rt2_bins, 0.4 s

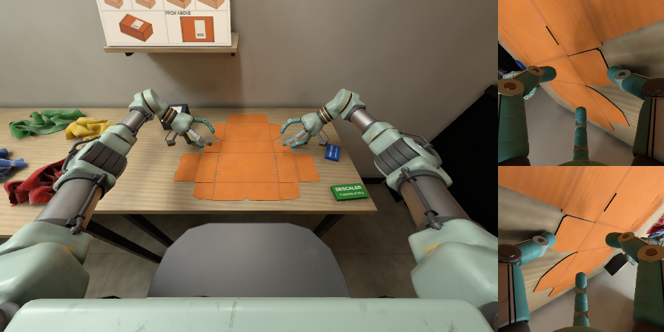R 641 -166 45, 0 70 -71, 0 71 70, 73, tips 0 -45 147, 38 22 147, -38 22 147. L 643 179 45, 0 -71 -71, 1 71 -71, 75, tips 0 46 146, 39 -22 147, -39 -23 147. Base. Head 0 50. Camera 103 0 518, 64 0 -77, 0 -100 0

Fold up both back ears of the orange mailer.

0 128 137 134 128 128 128 119 128 127 128 128 128 128 128 128 128 127 119 134 128 128 128 116 128 128 128 128 128 128 128 128 128 128 128 128 128 128
